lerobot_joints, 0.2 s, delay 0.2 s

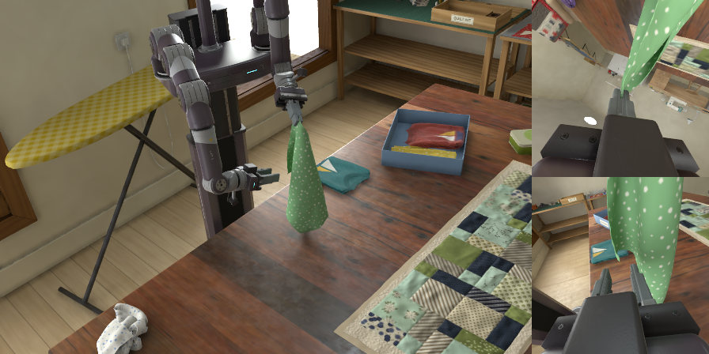R joints 5 93 8 64 -108 -76 14, 438 -18 218, -15 94 -31, 99 16 1, 34. L joints -16 11 64 105 0 -66 -160, 475 72 413, 88 -24 -42, 11 94 -31, 2. Torso joints 991. Base. Camera 1784 -619 1214, -76 33 -56, 45 89 -9
{"right_j1.pos": 5.4, "right_j2.pos": 93.2, "right_j3.pos": 7.7, "right_j4.pos": 64.1, "right_j5.pos": -108.4, "right_j6.pos": -76.1, "right_j7.pos": 14.0, "right_grip.pos": 36, "left_j1.pos": -16.0, "left_j2.pos": 10.9, "left_j3.pos": 64.3, "left_j4.pos": 105.0, "left_j5.pos": 0.3, "left_j6.pos": -65.7, "left_j7.pos": -159.8, "left_grip.pos": 2, "t1.pos": 991.3, "forward.pos": 0.0, "left.pos": 0.0, "turn_left.pos": 0.0}

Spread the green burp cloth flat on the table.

{"right_j1.pos": 3.9, "right_j2.pos": 93.9, "right_j3.pos": 7.3, "right_j4.pos": 63.0, "right_j5.pos": -108.5, "right_j6.pos": -76.4, "right_j7.pos": 14.9, "right_grip.pos": 33, "left_j1.pos": -15.8, "left_j2.pos": 11.0, "left_j3.pos": 64.3, "left_j4.pos": 105.0, "left_j5.pos": 0.1, "left_j6.pos": -65.8, "left_j7.pos": -159.8, "left_grip.pos": 0, "t1.pos": 991.3, "forward.pos": 0.1, "left.pos": -0.1, "turn_left.pos": 0.0}
